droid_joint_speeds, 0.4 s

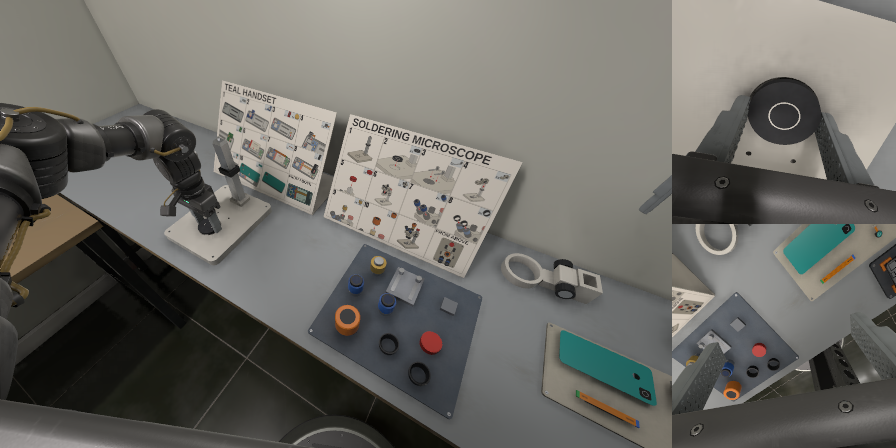R joints 159 51 -138 120 -83 38 -166, 391 -409 1170, 0 0 -100, -77 -64 0, 110. L joints 92 37 -122 64 -63 14 97, 606 432 834, 0 1 -100, 39 92 1, 58. Torso joints 731. Base. Head 7 48. Camera 128 10 1424, 66 8 -75, 12 -99 0

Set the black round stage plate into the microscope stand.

[0.00, 0.00, 0.00, 0.00, 0.00, 0.00, 0.00, 0.00, -0.02, -0.01, 0.00, -0.02, 0.01, 0.00, -0.01, 0.50, 0.000, 0.000, 0.000, 0.000, 0.00, 0.00]
